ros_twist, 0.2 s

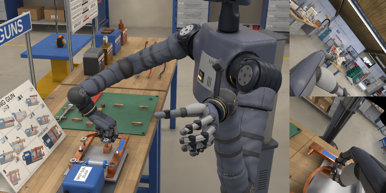R 446 -193 87, -2 -8 -100, -88 48 -2, 16, tips 15 28 125, 23 60 125, 6 59 124, -10 43 56, -22 42 51. L 462 489 501, 100 7 4, 8 -99 -11, 96, tips 15 12 123, 21 -106 124, 4 -106 125, -13 -107 122, -28 -104 102. Base. Camera 737 1124 872, -30 -86 -41, -95 33 -1

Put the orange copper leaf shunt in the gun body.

right_twist: {linear: {x: 0.000, y: -0.004, z: -0.005}, angular: {x: -0.04, y: -0.06, z: 0.05}}
right_gripper: {position: 0.002}
right_thumb: {thumb_x: 0.000, thumb_y: 0.000, thumb_z: 0.000}
right_index: {index_x: 0.000, index_y: 0.000, index_z: 0.000}
right_middle: {middle_x: 0.000, middle_y: 0.000, middle_z: 0.000}
right_ring: {ring_x: 0.000, ring_y: 0.000, ring_z: 0.000}
right_little: {little_x: 0.000, little_y: 0.000, little_z: 0.000}
left_twist: {linear: {x: 0.000, y: 0.000, z: 0.000}, angular: {x: 0.00, y: 0.00, z: 0.00}}
left_gripper: {position: 0.096}
left_thumb: {thumb_x: 0.000, thumb_y: 0.000, thumb_z: 0.000}
left_index: {index_x: 0.000, index_y: 0.000, index_z: 0.000}
left_middle: {middle_x: 0.000, middle_y: 0.000, middle_z: 0.000}
left_ring: {ring_x: 0.000, ring_y: 0.000, ring_z: 0.000}
left_little: {little_x: 0.000, little_y: 0.000, little_z: 0.000}
cmd_vel: {linear: {x: 0.000, y: 0.000}, angular: {z: 0.00}}
